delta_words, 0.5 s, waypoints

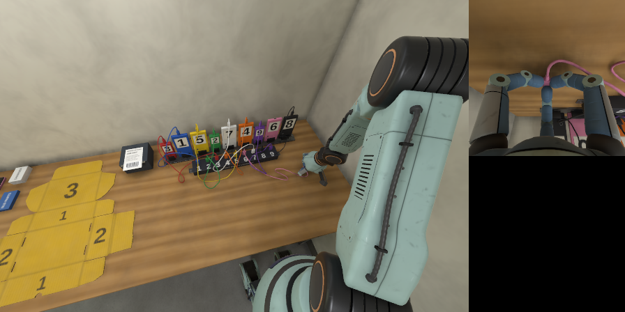R 330 716 439, -5 95 31, -94 -15 32, 8, tips 0 -14 132, 10 7 132, -8 5 129. Base. Camera 1509, 0 82 58, 100 0 0

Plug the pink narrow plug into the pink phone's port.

R left 5 up 87 away 18 tipaway 10 ccw 3 tipleft 3 close 1t500501500i499498499m498501502 B500500500
